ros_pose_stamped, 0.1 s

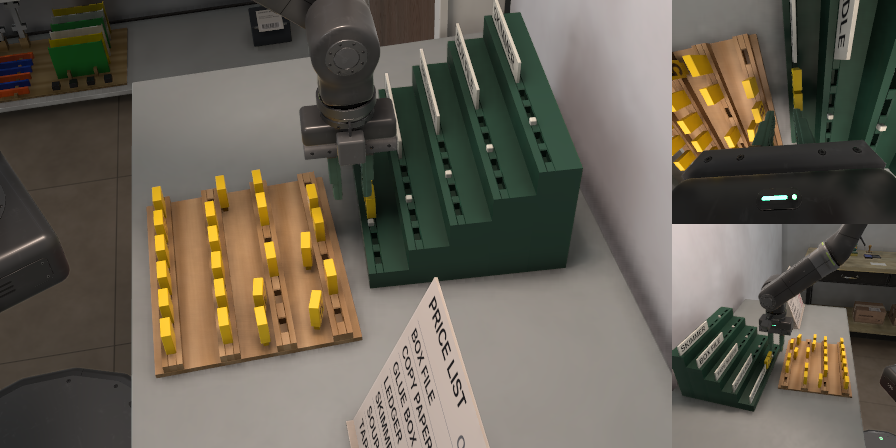R 505 -303 91, 0 0 -100, 87 -49 0, 26. Base. Camera 49 -1020 901, 36 60 -72, 82 -57 -6
pose: {position: {x: 0.5051, y: -0.3028, z: 0.0908}, orientation: {x: -0.863, y: -0.505, z: 0.000, w: 0.002}}
gripper: {position: 0.0258}
base: {forward: 0.0000, left: 0.0000, turn_left: 0.000}

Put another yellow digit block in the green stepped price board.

pose: {position: {x: 0.4659, y: -0.3023, z: 0.0950}, orientation: {x: -0.857, y: -0.516, z: 0.000, w: 0.003}}
